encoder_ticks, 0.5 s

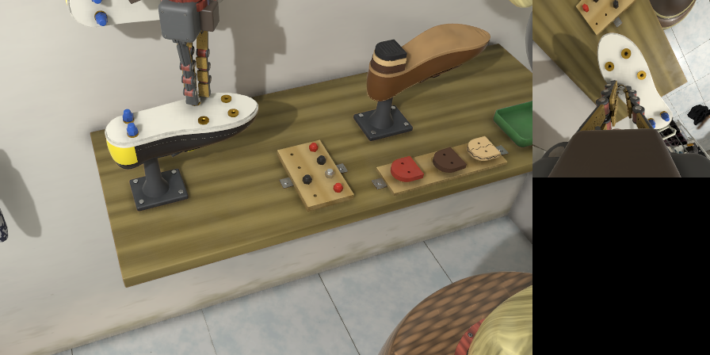R joints -13 25 26 75 0 53 144, 675 143 193, 0 0 -100, -76 65 -1, 15. Torso joints 245. Camera -60 391 787, 61 -32 -72, -45 -89 1
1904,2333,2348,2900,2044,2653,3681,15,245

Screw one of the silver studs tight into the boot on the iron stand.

1906,2331,2349,2902,2049,2650,3678,30,245
